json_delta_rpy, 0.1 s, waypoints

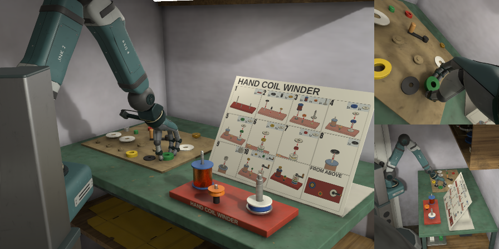R 463 -225 24, 0 0 -100, 86 -51 0, 39, tips 15 18 125, 24 73 125, 6 72 125. Base. Camera -767 -462 495, 95 13 -29, 13 -99 -4

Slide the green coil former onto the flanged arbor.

{"arm": {"position": {"x": -0.2, "y": -0.2, "z": 0.3}, "rotation": {"roll": 0.0, "pitch": -0.1, "yaw": -0.4}, "grip": 0.24, "thumb": {"thumb_x": 0.8, "thumb_y": 15.7, "thumb_z": -3.7}, "index": {"index_x": -1.0, "index_y": -8.0, "index_z": -1.0}, "middle": {"middle_x": 0.0, "middle_y": -6.8, "middle_z": -2.7}}}
